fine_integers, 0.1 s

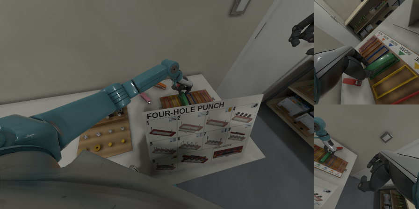R 554 -250 390, 0 0 -100, 94 34 0, 19, tips 16 23 106, 17 71 108, 7 43 74. L 624 16 50, -1 0 -100, -57 82 0, 4, tips 15 -33 124, 16 -59 125, 7 -45 62. Base. Camera 153 24 534, 56 20 -80, 33 -94 0
55399,-25039,38984,17963,25730,-49,1908,1649,2291,10639,1673,7088,10785,666,4311,7357,62420,1563,4998,9349,-29896,6,418,1548,-3283,12383,1624,-5930,12528,689,-4472,6243,0,0,0

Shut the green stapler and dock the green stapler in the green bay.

55441,-25041,38955,17967,25734,-52,1901,1719,2259,10688,1679,7073,10704,667,4311,7368,62767,1791,4897,9364,-29907,-16,0,1659,-4892,11882,1893,-4149,11832,687,-4475,6235,-10,-3,0
